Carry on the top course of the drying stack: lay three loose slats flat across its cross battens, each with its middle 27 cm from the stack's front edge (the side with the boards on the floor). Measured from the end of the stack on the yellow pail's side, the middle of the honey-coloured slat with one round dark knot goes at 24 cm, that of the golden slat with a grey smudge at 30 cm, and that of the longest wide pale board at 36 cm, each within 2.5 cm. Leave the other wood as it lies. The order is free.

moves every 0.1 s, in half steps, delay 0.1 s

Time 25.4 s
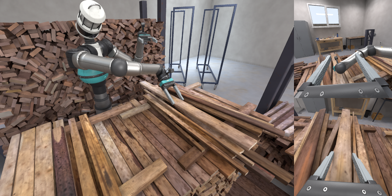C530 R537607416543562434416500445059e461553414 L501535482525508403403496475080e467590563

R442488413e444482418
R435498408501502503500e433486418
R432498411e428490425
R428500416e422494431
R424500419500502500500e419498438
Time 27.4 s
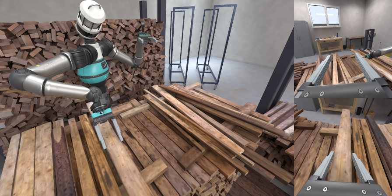C530 R460614347541564435416500446059e373551378 L501535482525508403403496475080e467590563

R499522502
R501510503
hold
R499506502
hold
R500498500500502500500
hold
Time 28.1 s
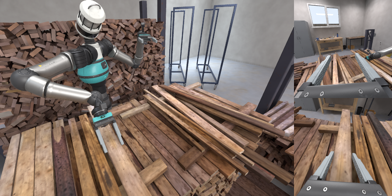C530 R460618347542564435416500446059e374551378 L501535482525508403403496475080e467590563

hold
hold
R500500500500498500510
R500500500500498500505
hold
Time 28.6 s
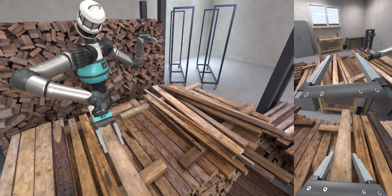C530 R460617347542564435416501446065e374551378 L501535482525508403403496475080e467590563

hold
hold
R499492502
R499478502501498503500
R497454501499498502500
R494436500498500499507
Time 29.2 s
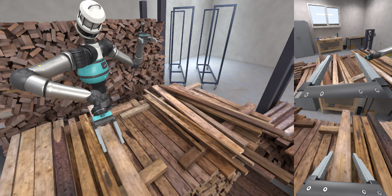C530 R460615347542564436416500446064e373551378 L501535482525508403403496475080e467590563

R486422499495502496500
R477416499491500495510
R470420499490500494500
R467432496488500491500
R474448496490500492500e463508522
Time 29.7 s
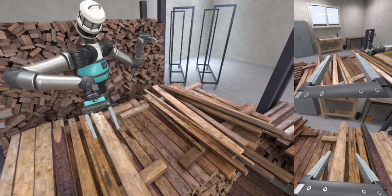C530 R455595347544559432416500446078e363550383 L501535482525508403403496475080e467590563

R481464499493500495500
R492480499
R498492499498500499500
hold
hold
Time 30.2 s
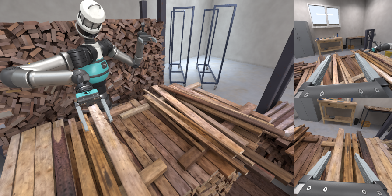C530 R451586346546553429416500445078e356551386 L501535482525508403403496475080e467590563

hold
hold
hold
hold
hold
